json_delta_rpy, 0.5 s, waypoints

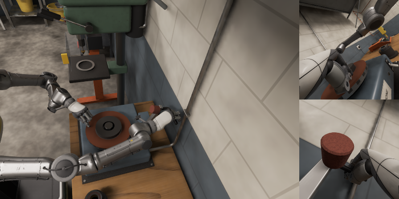R 1014 -168 194, 83 21 -51, 52 0 85, 0, tips 17 43 134, 23 52 134, 6 51 131, -11 52 132. L 562 -28 63, 41 -49 -77, -49 59 -64, 0, tips 23 -48 86, 19 -52 134, 6 -47 80, -11 -43 71. Camera 612 -716 998, 27 63 -73, 95 -29 10

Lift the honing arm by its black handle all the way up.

{"right": {"position": {"x": -1.7, "y": 0.4, "z": 1.5}, "rotation": {"roll": -0.1, "pitch": 0.7, "yaw": -0.1}, "thumb": {"thumb_x": -0.8, "thumb_y": -4.2, "thumb_z": -0.4}, "index": {"index_x": 0.0, "index_y": 2.5, "index_z": -0.2}, "middle": {"middle_x": 0.0, "middle_y": 3.3, "middle_z": -0.1}, "ring": {"ring_x": 0.0, "ring_y": 3.4, "ring_z": 0.0}}, "left": {"position": {"x": 0.6, "y": 0.2, "z": -5.6}, "rotation": {"roll": 0.2, "pitch": 0.2, "yaw": 0.0}, "thumb": {"thumb_x": 0.1, "thumb_y": 0.1, "thumb_z": 0.6}, "index": {"index_x": -0.1, "index_y": 0.3, "index_z": 0.2}, "middle": {"middle_x": -0.1, "middle_y": 0.3, "middle_z": 0.0}, "ring": {"ring_x": -0.1, "ring_y": 0.2, "ring_z": 0.8}}}
